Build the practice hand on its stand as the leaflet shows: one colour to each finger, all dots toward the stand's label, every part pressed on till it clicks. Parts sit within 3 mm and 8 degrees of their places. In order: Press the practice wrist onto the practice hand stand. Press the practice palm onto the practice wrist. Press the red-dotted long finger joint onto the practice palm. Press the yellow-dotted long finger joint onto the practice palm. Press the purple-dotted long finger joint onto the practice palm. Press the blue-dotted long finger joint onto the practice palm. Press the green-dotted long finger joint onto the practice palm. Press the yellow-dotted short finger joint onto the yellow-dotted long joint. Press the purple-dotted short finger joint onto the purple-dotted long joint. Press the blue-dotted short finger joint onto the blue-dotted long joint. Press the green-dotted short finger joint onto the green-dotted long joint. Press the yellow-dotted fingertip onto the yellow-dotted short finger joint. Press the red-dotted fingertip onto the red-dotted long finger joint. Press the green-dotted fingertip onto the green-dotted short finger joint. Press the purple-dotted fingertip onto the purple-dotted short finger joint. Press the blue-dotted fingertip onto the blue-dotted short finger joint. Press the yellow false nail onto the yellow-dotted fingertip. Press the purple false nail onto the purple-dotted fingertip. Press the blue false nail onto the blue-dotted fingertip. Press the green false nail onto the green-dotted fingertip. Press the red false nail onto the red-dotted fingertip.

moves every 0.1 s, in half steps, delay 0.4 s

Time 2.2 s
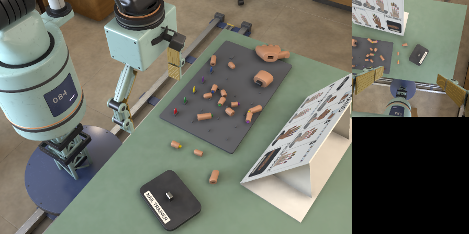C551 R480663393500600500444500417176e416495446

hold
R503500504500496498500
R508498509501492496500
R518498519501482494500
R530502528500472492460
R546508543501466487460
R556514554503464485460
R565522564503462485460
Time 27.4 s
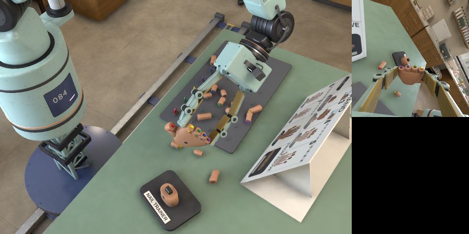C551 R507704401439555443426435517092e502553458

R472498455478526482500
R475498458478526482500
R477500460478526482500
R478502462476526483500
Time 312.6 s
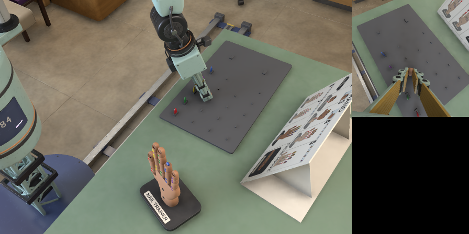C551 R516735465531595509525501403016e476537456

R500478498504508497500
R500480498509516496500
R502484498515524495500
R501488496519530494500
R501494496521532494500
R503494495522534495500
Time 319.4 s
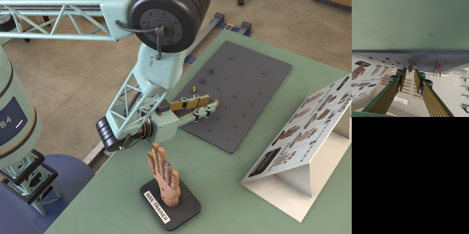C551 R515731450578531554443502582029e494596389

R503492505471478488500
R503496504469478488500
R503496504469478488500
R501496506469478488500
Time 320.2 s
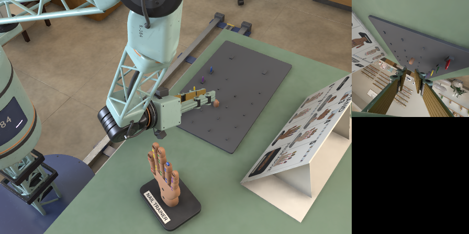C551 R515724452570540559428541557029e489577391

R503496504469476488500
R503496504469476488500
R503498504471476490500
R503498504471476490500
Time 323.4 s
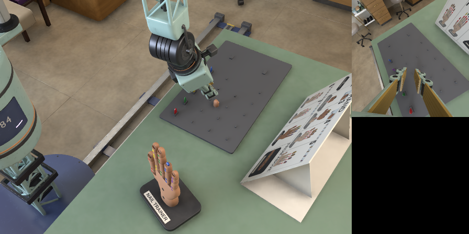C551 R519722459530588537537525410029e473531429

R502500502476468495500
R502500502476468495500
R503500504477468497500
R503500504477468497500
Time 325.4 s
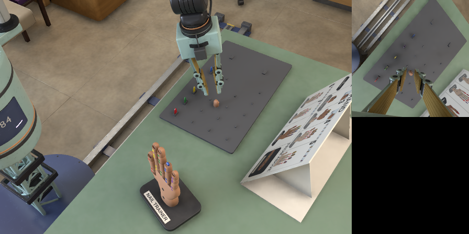C551 R521723461520598495598481503029e469527459

R502502502477468505500
R504502501477468505500
R504500499479468506500
R502500502481472506500
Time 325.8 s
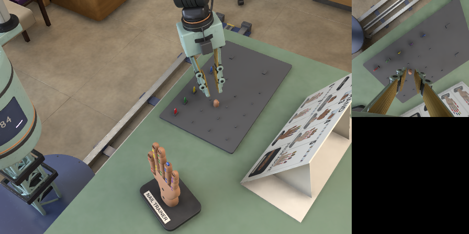C551 R521723461518597485595487529029e469529466

R500500500486482503500
R500500500492490502500
R500500500496494501500
R500500500496496501500
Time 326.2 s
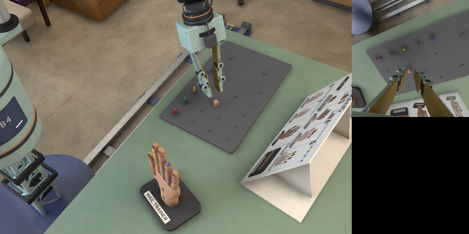C551 R522723461519595475586497551029e469531472

hold
hold
hold
hold
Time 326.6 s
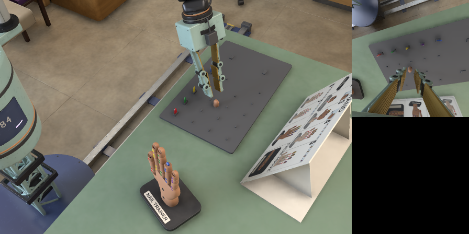C551 R522723461519594472583500556029e469532474

hold
R505516493498498500500
R508532488498496500500
R509540486
R508534488
R505524493
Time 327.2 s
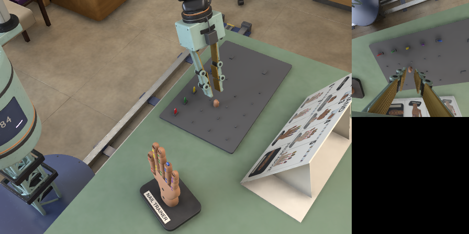C551 R522724460519594472583500556029e470533474

R505516497
R502506498
R500504498
R500504500
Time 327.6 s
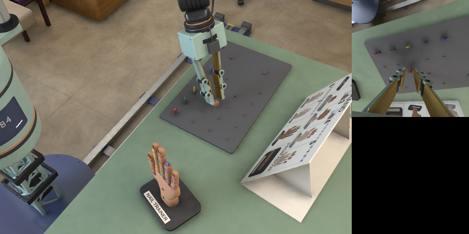C551 R524732458519594471582501557029e474539473

hold
hold
R500500498500500500479
hold
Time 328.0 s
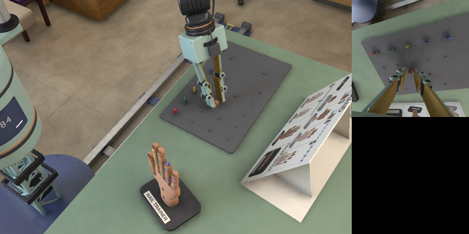C551 R524733458519594471582501557029e475540473

R500500500
hold
hold
hold
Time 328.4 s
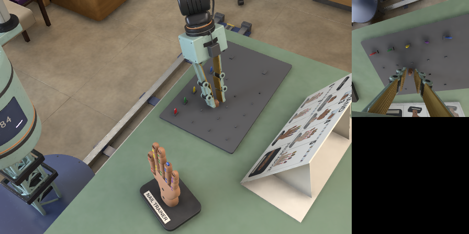C551 R524733457519594471582501557019e475540473

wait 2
R500490500
R500478498500502498500
R499456494501510496500
R498436488501520494500
R494420481500528492500
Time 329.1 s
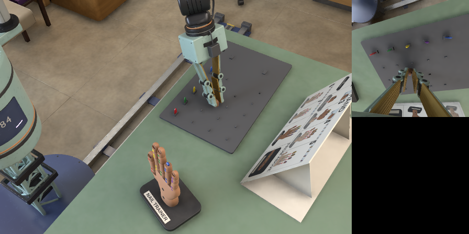C551 R524733458519594471582501557015e475540473

R489418476502534491500
R488422470502538491500
R487424466500540492500
R486430464500540492500
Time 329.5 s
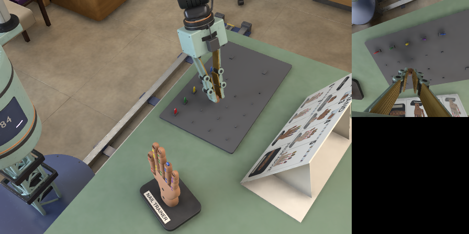C551 R524722456521593470587497550015e468530471

R485432460500540492500
R485438458502540491500
R483440457502540491500
R482446455503540493500
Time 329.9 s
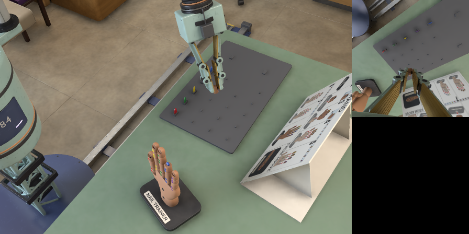C551 R521706450520592467596488525015e459518466

R482448453501540494500
R482452453501540496500
R481454451503540495500
R481458449503540495500
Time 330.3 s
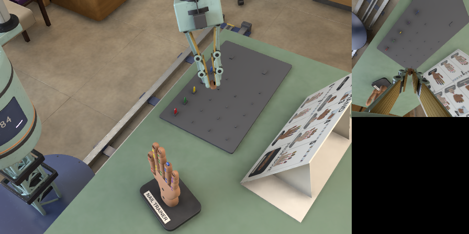C551 R518693441517592465598481496015e451508460

R481462449503540495500
R479464449503540495500
R481468449503540495500
R481470449503540495500
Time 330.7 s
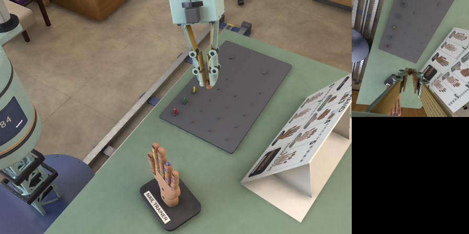C551 R514682431511593464592477468015e444502452

R481472449503540495500
R481474449504540497500
R481476449504540497500
R479480449504540497500
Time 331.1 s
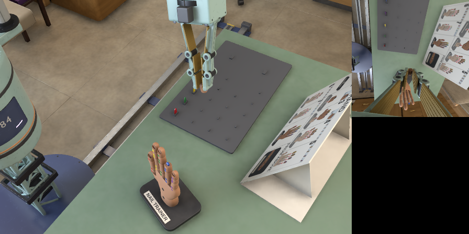C551 R510675421505594465578475443015e440498445

R479484449504538497500
R480484451505538497500
R481486451506540499500
R481488451506540499500
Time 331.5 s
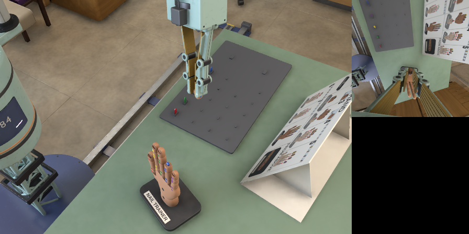C551 R506670410498595468557475422015e436495437

R481492451506538499500
R482494453506538499500
R482496455504540501500
R483500457506540501500
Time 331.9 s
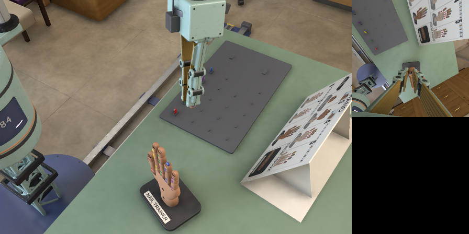C551 R502667400492596474532478408015e434494428

R483502457506538501500
R483504457506538501500
R483506459506538501500
R484510461509538502500
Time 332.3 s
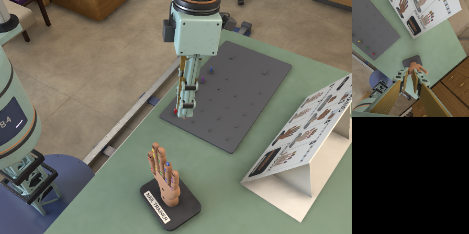C551 R498665390486597482504482402015e434495420

R486510462509538502500
R488514464509538502500
R487516466509538504500
R485520468511538504500
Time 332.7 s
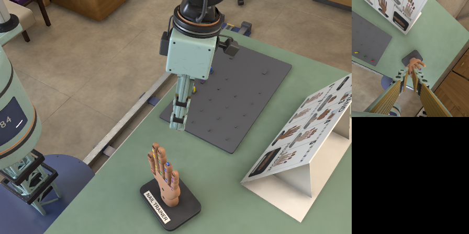C551 R495666381482598492477488404015e434497410

R488522470511538504500
R488524474511538504500
R491526475511538504500
R494530479513536505500
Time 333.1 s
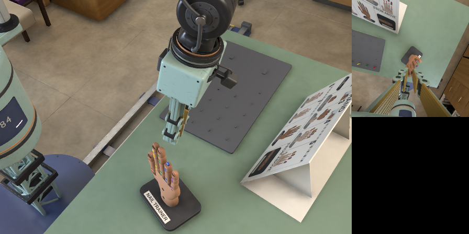C551 R492669374479598504451493413015e436501400

R492530483513532505500
R496522489509522502500
R497510495504512501500
R500504498502506500500
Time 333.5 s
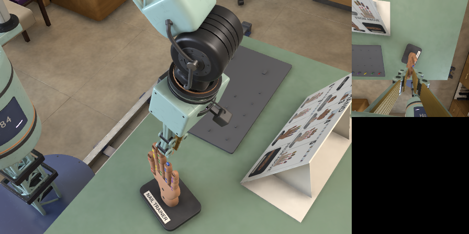C551 R490674369479596518429497430015e438507388

R500506498500506502500
hold
R500502500500502500500
hold
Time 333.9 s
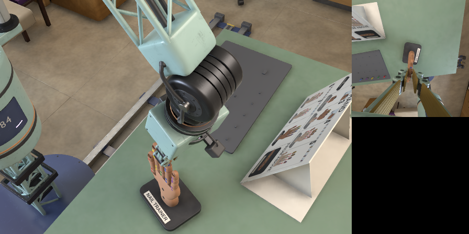C551 R489678366480594527420500440015e439510383

hold
hold
hold
hold
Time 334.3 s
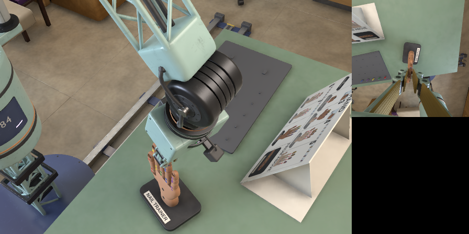C551 R489679366480594527418499442015e439510382

R500502500502502500500
R498502500502502502500
R498504498502502502500
hold
R500504500
R500508500
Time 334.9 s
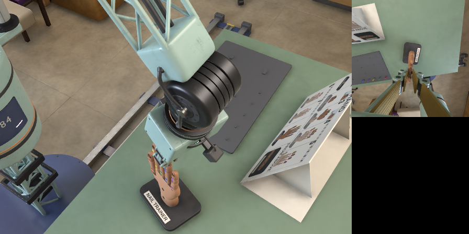C551 R489679366480594528418500443015e439511382

R500512500
R500514500
R500514500
R498516502
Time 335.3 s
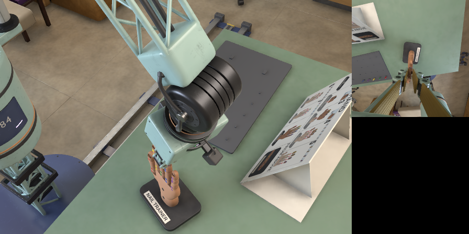C551 R489680366479593529418499443015e440512381

R498518502
R498520502
R498516502
R500500500
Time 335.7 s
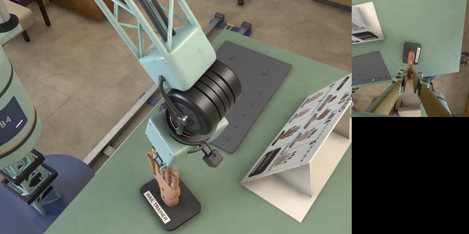C551 R489682366479593529418500443015e441513381

hold
hold
hold
hold
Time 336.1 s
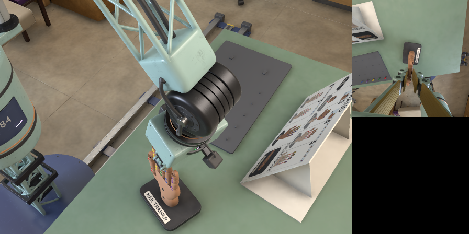C551 R489682366479593529418500443015e441513381

hold
R500502500500500500513
hold
hold
hold
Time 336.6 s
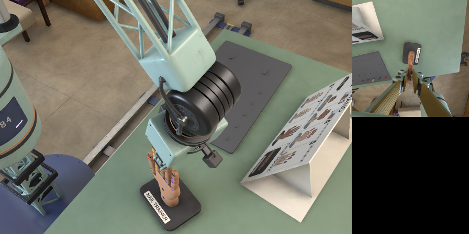C551 R489682366479593529418499443015e441513381

hold
hold
R500492500
R500482500
R500466500
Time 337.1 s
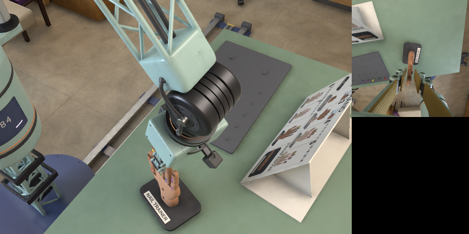C551 R489683366479593529418499443029e441513381

R501456504498502500500
R503456514494508499500
R506462529490516500500
R511474551486524501500
R516484568482528500493
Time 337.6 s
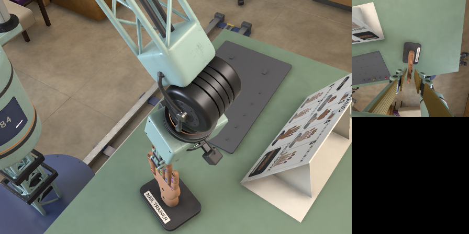C551 R489678366480594529418500443029e438509383

R520496588480530500500
R523506599480530500500
R526516603480528500500
R525520607482526500500
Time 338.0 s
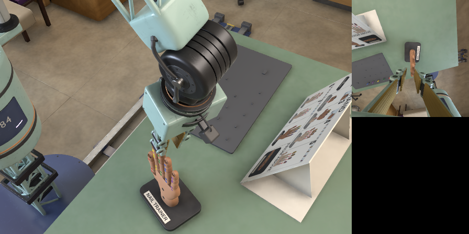C551 R490671374483596523411495455029e434502393

R525524607484524499500
R524528605485522499500
R522530604487522499500
R524534603487522499500
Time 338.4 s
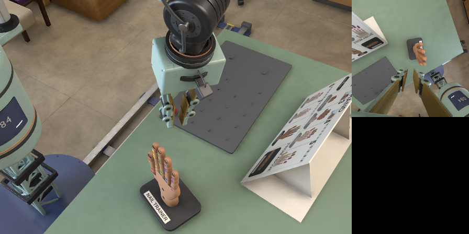C551 R495673394486598511403489476022e436498411

R522538604487522499500
R522540604487522499500
R521542602487522497500
R521546598487522497500
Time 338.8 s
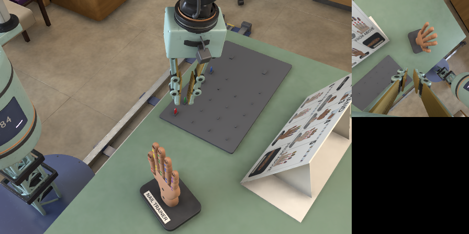C551 R500679416487599501401487494022e442500427

R521550598487522499500
R518554596487524499500
R518560594485524497500
R515562591485526497500
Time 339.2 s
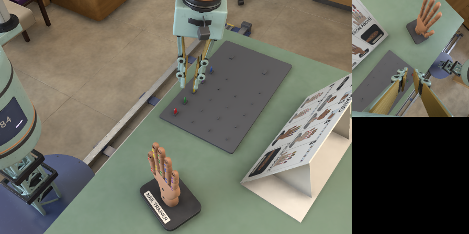C551 R504687438487599492401488511022e450507445

R512570585483526497500
R510576578483528497500
R505582564481530498500
R502580549481530498500
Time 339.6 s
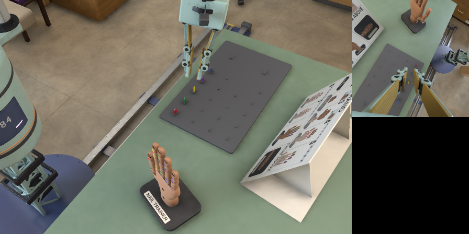C551 R508699458485597482405491529022e460518463

R498560527487520497500
R496532511493510497500
R498510502499504496500
R500506502
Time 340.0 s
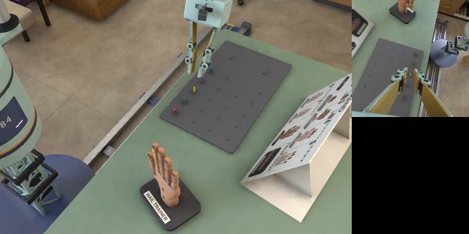C551 R510715473480594472414497550022e470536480

hold
hold
hold
hold
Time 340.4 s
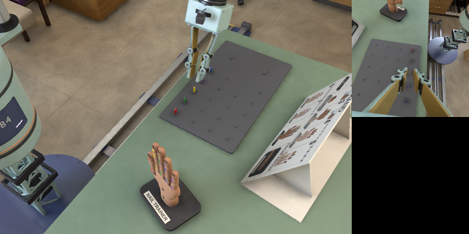C551 R509721475479593468418501557022e472540483

hold
R496516493500502502492
R493532487
R493542485
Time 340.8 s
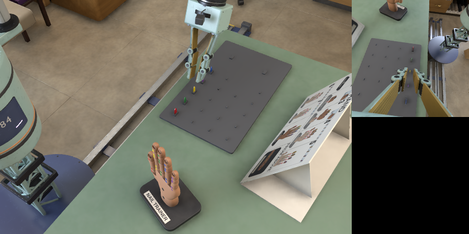C551 R509721475480593469418501557022e472540483

R494534489
R494524493
R497516495
R498508498
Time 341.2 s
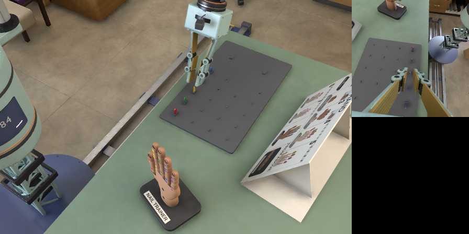C551 R508727473478593469418500558014e475544482

R500504498
hold
R500502500
hold
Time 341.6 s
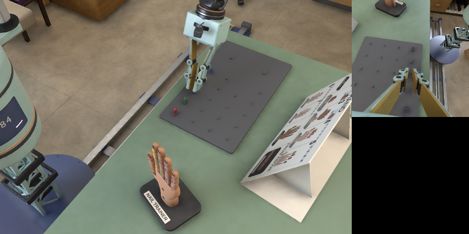C551 R507731472478593469418500557014e476546482

hold
R500498500500500500486
hold
hold
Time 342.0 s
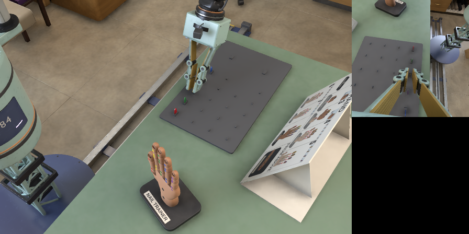C551 R507731472479593469418500557014e476546482

hold
hold
hold
hold
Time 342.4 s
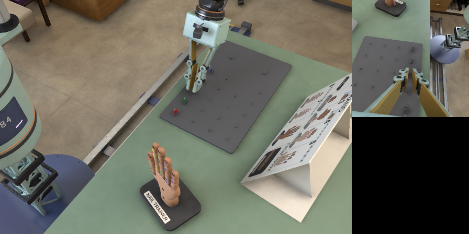C551 R507731472479593469418500557001e476546482

hold
R500492500
R500482500
R500462498500496500500
R499448494500492500500
R494434483500484502500
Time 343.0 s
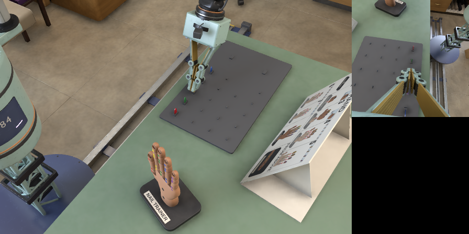C551 R507731472478593469418500557001e476546482

R492428471498474502500
R487424458498466502500
R485424448498462500500
R482428434498460500500
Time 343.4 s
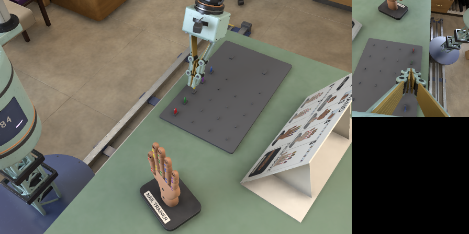C551 R507722471481593469416500554001e471537480

R478430427496462501500
R477434419496462503500
R474436414496460503500
R474442407496460501500
